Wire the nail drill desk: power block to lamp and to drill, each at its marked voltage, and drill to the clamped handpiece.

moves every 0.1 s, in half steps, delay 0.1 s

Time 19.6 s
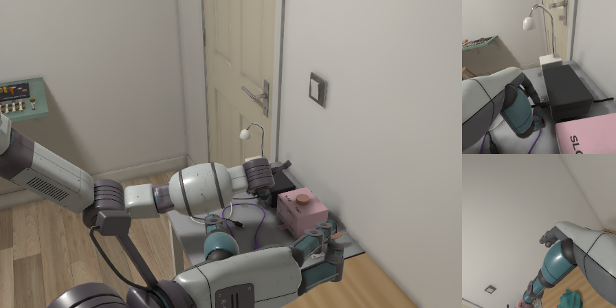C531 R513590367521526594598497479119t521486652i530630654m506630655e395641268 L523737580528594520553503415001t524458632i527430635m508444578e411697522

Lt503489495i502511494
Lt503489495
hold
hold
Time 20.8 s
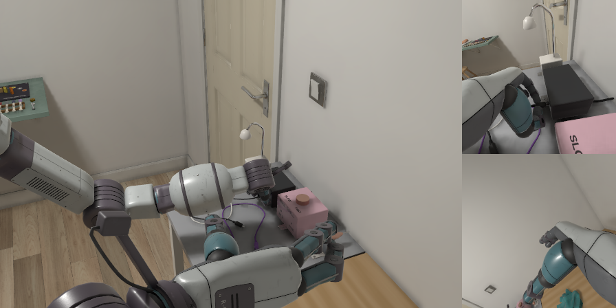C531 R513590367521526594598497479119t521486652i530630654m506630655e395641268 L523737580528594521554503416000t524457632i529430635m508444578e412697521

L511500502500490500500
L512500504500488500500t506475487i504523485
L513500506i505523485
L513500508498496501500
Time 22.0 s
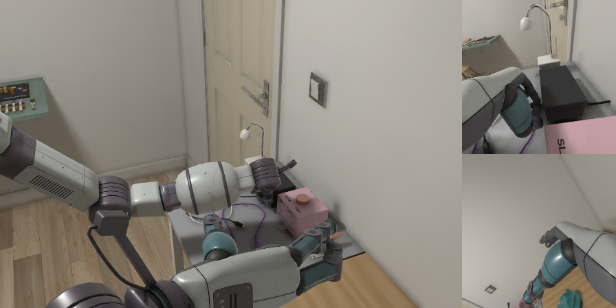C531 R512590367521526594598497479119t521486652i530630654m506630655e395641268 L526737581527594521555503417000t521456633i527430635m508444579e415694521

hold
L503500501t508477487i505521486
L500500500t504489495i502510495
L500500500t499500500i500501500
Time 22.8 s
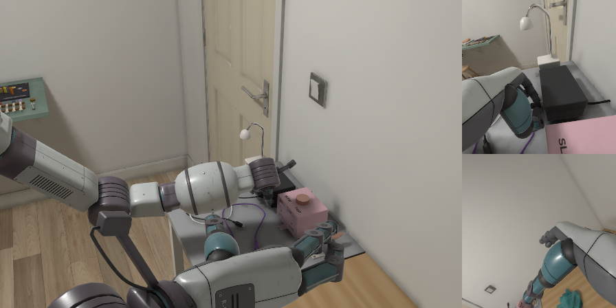C531 R513590367521526594598497479119t521486652i530630654m506630655e395641268 L526737581527594521555503417002t521459633i527428636m508444578e415695521

L485506493499508496500t501505500i499494500m500501502
L485506495499508496500t502506500i499492500m500502508
Lt502503500i499494500m500502509
Lt502500501i500498500m500501509
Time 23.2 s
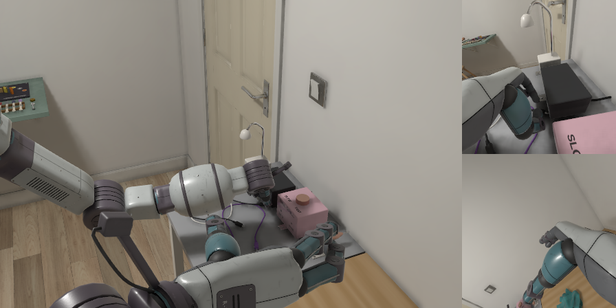C531 R513590367521526594598497479119t521486652i530630654m506630655e395641268 L524738580530593519551501414009t523464633i526422635m508446583e410698522

Lt501498501m500500507
L500500500
Lm500500503
Lt500497500i500503500
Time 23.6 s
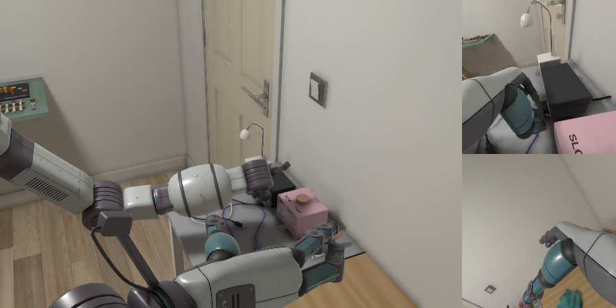C531 R513590367521526594598497479119t521486652i530630654m506630655e395641268 L524738580530594519551501414008t524462634i526421635m508446591e410698522

Lt500496500i500505500
Lt500496500
Lt500496500i501505500
Li501505500
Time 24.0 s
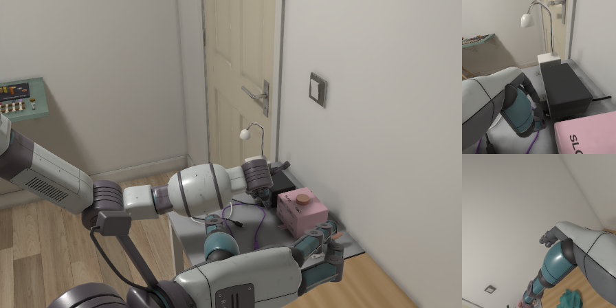C531 R513590367521526594598497479119t521486652i530630654m506630655e395641268 L524738580530594519551501414003t524459634i527425635m508446592e410698522

Lt500497499i501505500
Lt500497499i500505500
Lt500496500i500505500
Lt500496500
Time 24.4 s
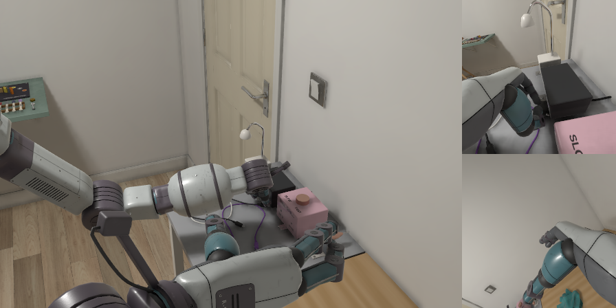C531 R513590367521526594598497479119t521486652i530630654m506630655e395641268 L524738580530594519551501414000t524455633i527432636m508446592e410698522

Lt500496500
Lt500496500
Lt500500499
Lt501494496i501507496m500500499
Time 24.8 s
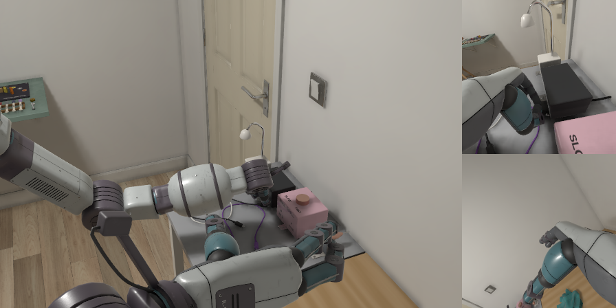C531 R513590367521526594598497479119t521486652i530630654m506630655e395641268 L524738580530594519551501414000t524451633i528435635m508446592e410698522

Lt501498498i501505498m500500496
Lt500499500i500502499
Lm500500496
Lm500500496
hold
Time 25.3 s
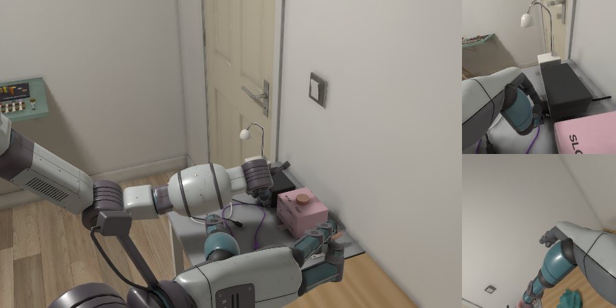C531 R513590367521526594598497479119t521486652i530630654m506630655e395641268 L524738580530594519551501414000t524452633i528435635m509446587e410698522

hold
L503498501500498500500
L507498502500496500500
L510498503500496500500e514488503
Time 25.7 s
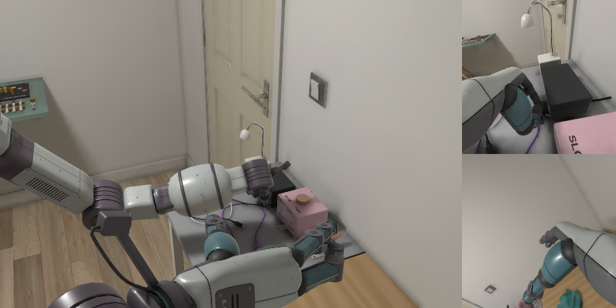C531 R513590367521526594598497479119t521486652i530630654m506630655e395641268 L525738580530593519553501415000t524452633i528435635m509446585e411697521

L509500501500496500500
L508500504500496500500
L507500502500496500500
L508498504500496500500
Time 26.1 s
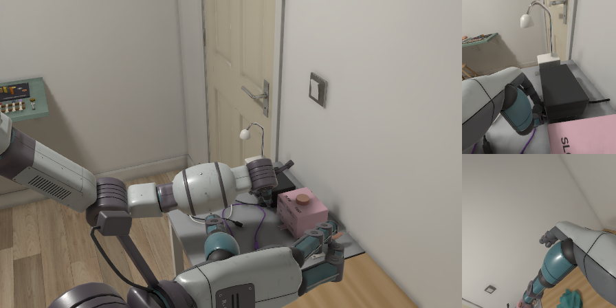C531 R513590367521526594598497479119t521486652i530630654m506630655e395641268 L526738581529593520555501417000t524452633i528435635m509446585e414695522

L509500501500496500500
L509500501500496500500
L509500501500496500500t500499499
L508500504500496500500
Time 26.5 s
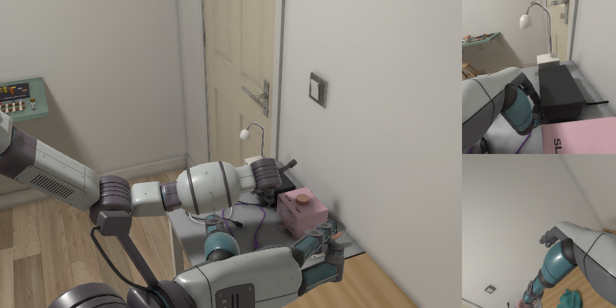C531 R513590367521526594598497479119t521486652i530630654m506630655e395641268 L528738581528594521558501418000t524452633i528435635m509446585e417693521

L510500503t501495497i501505497
L508500506500504500500t503486492i503514491
L509498507500510500500t505477486i505522484m500499498
L508498506500510500500t505478486i506523483m500500497
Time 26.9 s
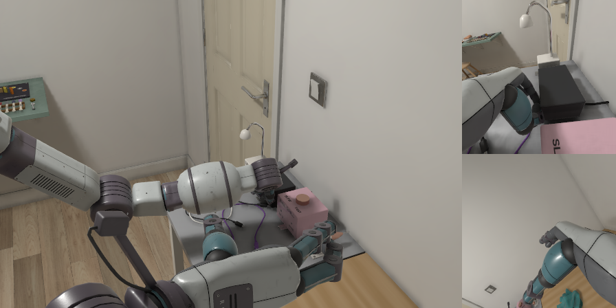C531 R512590367521526594598497479119t521486652i530630654m506630655e395641268 L528738581528594520556501417000t524449631i528436634m509446585e416693521

Li505523484m500500496
Lm500500496
Lm500499497
L507496502i505522485
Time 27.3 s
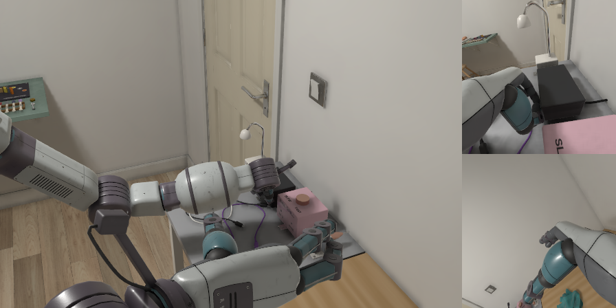C531 R512590367521526594598497479119t521486652i530630654m506630655e395641268 L528738581529594520554501416000t524449631i528436634m509445580e415694522

L490494497500502500500t503486491i503514490m500500502
L469494492499506503500t501503498i500496497m500500507
L457496492498516505500t500516503i498483501m500498509
L460494500495524504500t500518504i498481502m500500508
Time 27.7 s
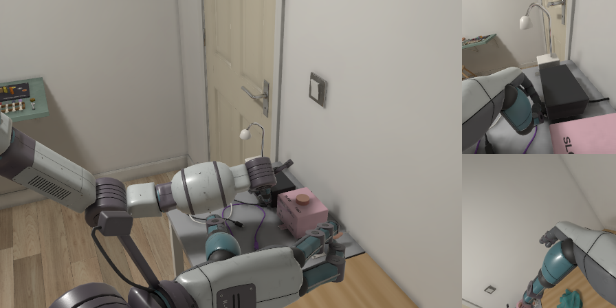C531 R513591367521526594598497479119t521486652i530630654m506630655e395641268 L523737580528594517549501413000t524452631i528431633m509445586e409698523

L463488505495528504500t500514502i498486502m500500507
L463492505496532506500t500505500i499495501m500502505e437518537
L467494501496530506500m500501503e439514539
L473492501495526504500i500501500
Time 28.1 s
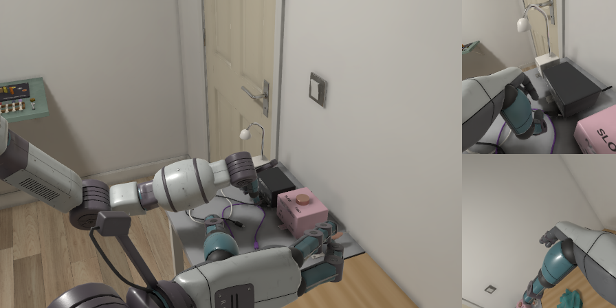C531 R513590367521526594598497479119t521486652i530630654m506630655e395641268 L515735580528596508530500405014t524466633i526417636m509446593e396702530

L479492501494518502500
L485496501497514503500t500499500
L492500501i500501500
L498500501
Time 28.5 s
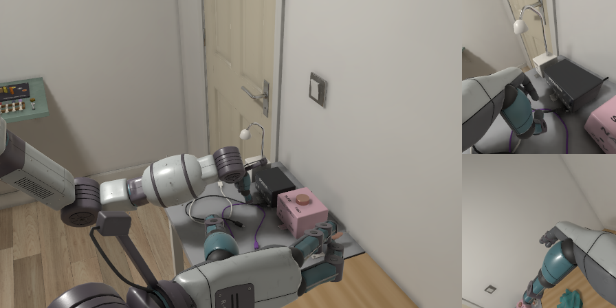C531 R513590367521526594598497479119t521486652i530630654m506630655e395641268 L512734580527596503520498402013t524465633i526418635m509446593e391703533

hold
hold
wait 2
L515506499498496501500
L531512497499490503500
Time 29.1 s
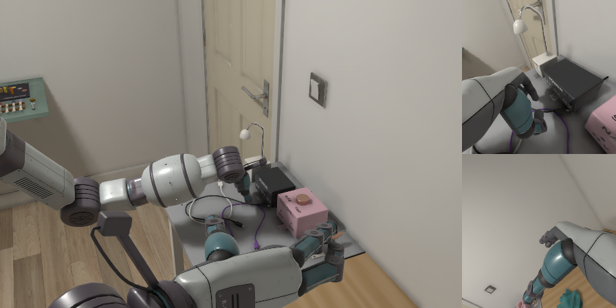C531 R513590367521526594598497479119t521486652i530630654m506630655e395641268 L512734580527596503520498402012t524465633i526419635m509446593e390703533

L541518496499486504500
L541520496500486506500
L541520496500486506500
L537520497499486504500
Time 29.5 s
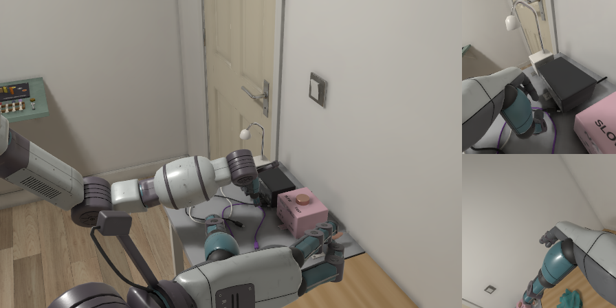C531 R513590367521526594598497479119t521486652i530630654m506630655e395641268 L520739580523597505529498404012t524465633i526419635m509446593e405698528

L527522497499490504500
L516526498499494503500
L508522499
L502516499500502500500
